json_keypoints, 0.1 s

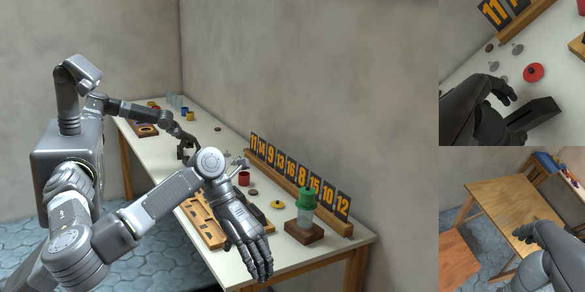R 424 -503 291, 1 0 -100, 57 -82 0, 96, tips 15 -12 123, 21 106 124, 4 106 125, -13 107 122, -28 104 102. L 425 548 62, 0 0 -100, -97 -25 0, 48, tips 15 -15 124, 24 -78 125, 6 -78 125, -10 -40 66, -21 -39 59. Base. Camera 237 -1158 850, 18 90 -40, 98 -19 -1
{"right": {"points": [423.2, -503.9, 411.4, 391.1, -455.5, 291.3, 457.0, -551.0, 291.4], "thumb": [15.0, -12.1, 123.0], "index": [21.1, 105.7, 124.2], "middle": [4.0, 106.3, 125.3], "ring": [-12.5, 106.7, 121.6], "little": [-28.1, 104.4, 102.2]}, "left": {"points": [425.4, 547.5, 181.5, 391.9, 539.5, 61.6, 458.0, 556.3, 61.4], "thumb": [15.2, -15.0, 124.4], "index": [23.9, -78.0, 125.2], "middle": [5.9, -78.3, 125.4], "ring": [-10.2, -40.0, 66.0], "little": [-21.3, -39.5, 59.1]}, "base": [0.0, 0.0, 0.000]}

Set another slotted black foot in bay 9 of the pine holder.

{"right": {"points": [423.5, -503.6, 411.3, 391.5, -455.3, 291.3, 457.3, -550.8, 291.3], "thumb": [14.9, -12.0, 123.1], "middle": [3.9, 106.3, 125.3], "ring": [-12.6, 106.7, 121.6]}, "left": {"points": [424.9, 548.0, 157.8, 392.0, 539.3, 37.7, 458.4, 556.1, 37.8], "thumb": [15.3, -15.1, 124.4], "index": [23.8, -78.5, 126.0], "middle": [5.9, -78.4, 125.4], "ring": [-10.2, -40.0, 66.1], "little": [-21.0, -39.5, 59.1]}, "base": [0.1, 0.3, 0.000]}
